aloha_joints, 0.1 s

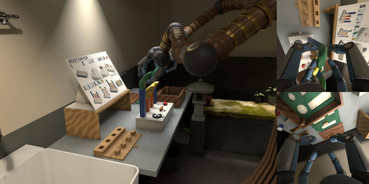R joints 71 93 -120 118 40 -56 60, 680 -458 268, 51 -18 -84, 85 21 48, 70, tips 0 -45 178, 45 0 179, 0 44 179, -45 0 179. L joints 37 58 -90 119 30 -94 -68, 685 36 309, 54 -5 -84, 65 65 39, 62, tips 0 41 178, 40 0 179, 0 -40 179, -41 0 179. Torso joints 543. Base. Camera 416 1149 555, 27 -92 -28, -96 -27 -3
[0.654, 1.006, -1.570, 2.078, 0.516, -1.633, -1.183, 0.32, 0.000, 0.041, 0.178, 0.040, 0.000, 0.179, 0.000, -0.040, 0.179, -0.041, 0.000, 0.179, 1.233, 1.632, -2.087, 2.057, 0.702, -0.970, 1.046, 0.36, 0.000, -0.045, 0.178, 0.045, 0.000, 0.179, 0.000, 0.044, 0.179, -0.045, 0.000, 0.179, 0.543, 0.000, 0.000, 0.000]

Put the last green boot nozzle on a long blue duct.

[0.655, 1.018, -1.548, 2.131, 0.538, -1.683, -1.168, 0.32, 0.000, 0.041, 0.178, 0.040, 0.000, 0.179, 0.001, -0.040, 0.179, -0.040, 0.000, 0.178, 1.234, 1.632, -2.087, 2.058, 0.701, -0.970, 1.046, 0.36, 0.000, -0.045, 0.178, 0.045, 0.000, 0.179, 0.000, 0.045, 0.179, -0.045, 0.000, 0.179, 0.543, 0.000, 0.000, 0.000]
